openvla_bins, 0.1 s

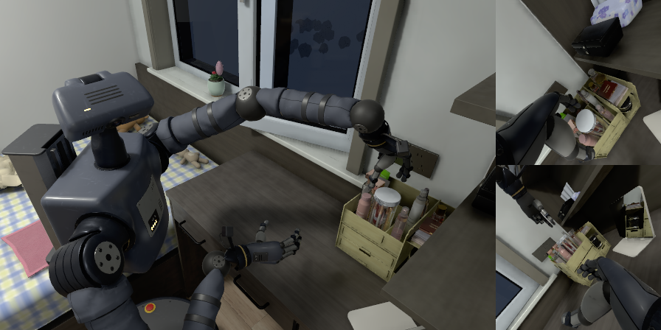R 97 186 964, 43 -43 80, 90 22 -37, 80, tips 15 -1 124, 21 94 125, 4 94 126, -13 95 122, -27 96 107. L 361 38 858, -1 81 59, -93 21 -29, 80, tips 15 1 124, 24 -94 126, 6 -94 125, -10 -40 66, -21 -39 59. Base. Camera 880, 0 -82 -57

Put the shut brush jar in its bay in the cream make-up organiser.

done
